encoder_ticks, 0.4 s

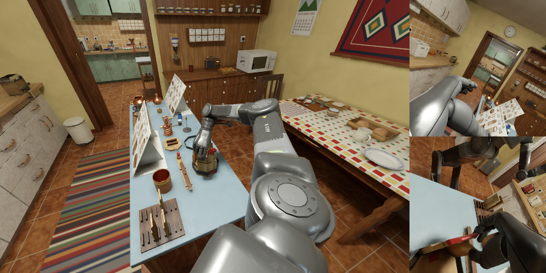R joints 86 72 -111 58 138 -90 -138, 370 -516 149, 13 11 -99, -37 93 5, 20, tips 15 30 125, 24 64 125, 7 64 126, -10 40 66, -21 40 59. L joints 50 12 -16 118 42 -71 74, 498 11 527, 22 -93 -28, -96 -14 -26, 96, tips 15 12 123, 21 -106 124, 4 -106 125, -13 -107 122, -28 -104 102. Torso joints 382. Base. Head -55 37. Camera 43 -74 688, 46 -65 -60, -81 -58 0
3025,2863,787,2705,3621,1025,478,20,15,30,125,24,64,125,7,64,126,-10,40,66,-21,40,59,2616,2189,1864,3395,2523,1246,2892,96,15,12,123,21,-106,124,4,-106,125,-13,-107,122,-28,-104,102,382,0,0,2048,1428,2469

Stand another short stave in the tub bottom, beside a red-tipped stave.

3105,2847,749,2821,3559,979,483,20,15,29,125,24,64,125,7,64,126,-10,40,66,-21,40,59,2617,2189,1864,3394,2523,1246,2892,96,15,12,123,21,-106,124,4,-106,125,-13,-107,122,-28,-104,102,382,0,0,2048,1427,2470
